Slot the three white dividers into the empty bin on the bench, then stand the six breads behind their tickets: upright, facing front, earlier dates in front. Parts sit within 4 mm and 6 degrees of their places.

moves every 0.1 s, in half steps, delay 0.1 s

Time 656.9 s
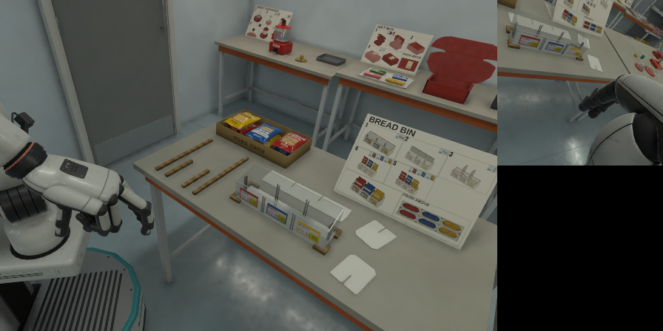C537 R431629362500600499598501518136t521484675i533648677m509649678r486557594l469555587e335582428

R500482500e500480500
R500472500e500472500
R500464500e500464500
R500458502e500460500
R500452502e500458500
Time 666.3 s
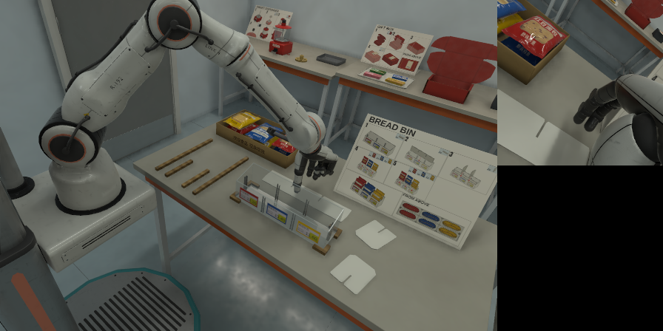C537 R558666458500600500561500579082t521515677i534618678m509618678r486557594l469556585e463536415

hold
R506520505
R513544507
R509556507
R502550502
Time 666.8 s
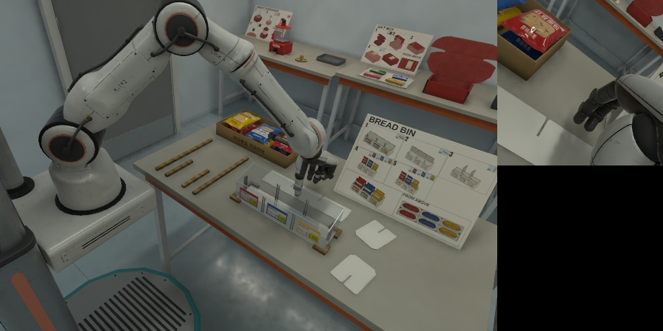C537 R560672459500600500561501579082t521515677i534618678m509618678r486557594l469556585e466540415

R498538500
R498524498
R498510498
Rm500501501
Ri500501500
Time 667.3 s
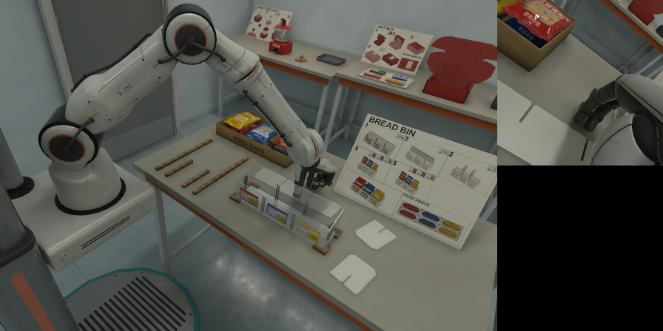C537 R560678460500600500561500579081t522515677i534618678m509617678r486557594l469556585e470544416

Rt499500500
R496506500m500502501
R496490500
R492472501500498502500
R475460511
R458466520m500499499
R460498520
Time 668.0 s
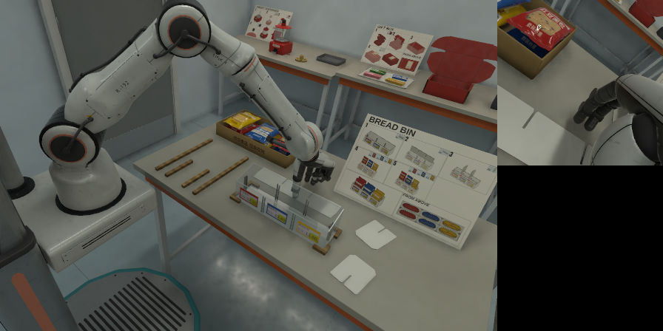C537 R557673461500600500560500580083t521515677i534618678m509619678r486557594l469556585e467541416

R473530511
R487542505
R496530500
R498512500
Rm500501501
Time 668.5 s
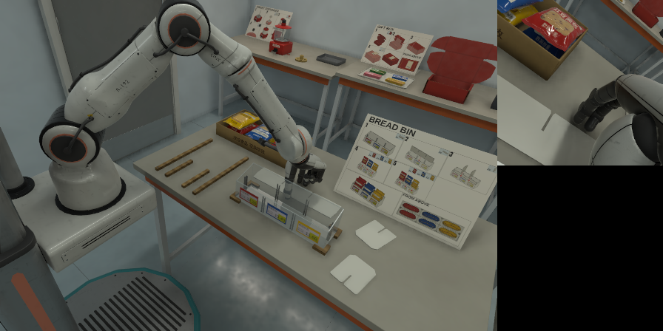C537 R552678464500600500560500580081t521515677i534618678m509617677r486557594l469556585e467540418

Rt501500500
hold
hold
R496506498m500502501
R496504498
R496502500
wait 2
Rt500506500i500495500m500496501
hold
Ri500495500m500495500
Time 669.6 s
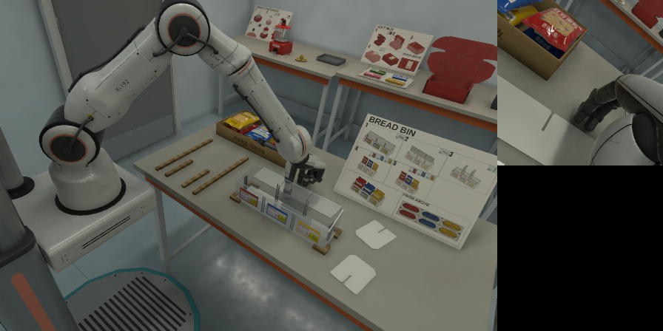C537 R552678464500600500560500580077t522518676i534616678m509617678r486557594l469556585e467540418

Rt500504500i500495500m500495500
Rt500504500i500495500m500495500
Ri500495500m500495500
R496504498t500504500i500495500m500495500
Rt500504500i500495500m500495500
